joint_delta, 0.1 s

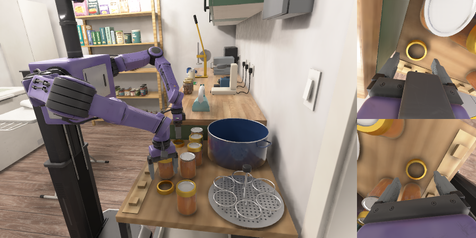R joints 99 43 53 110 -75 -69 -33, 439 -178 83, -1 0 -100, -88 -47 0, 86. L joints 105 43 44 110 -74 -63 91, 444 207 78, 0 0 -100, 20 -98 0, 86. Torso joints 814. Base. Camera 612 -862 586, -14 92 -36, 99 13 -5

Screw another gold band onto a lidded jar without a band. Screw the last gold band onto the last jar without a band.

R473485490478471530498500 L479491493486481527510500 B500500500
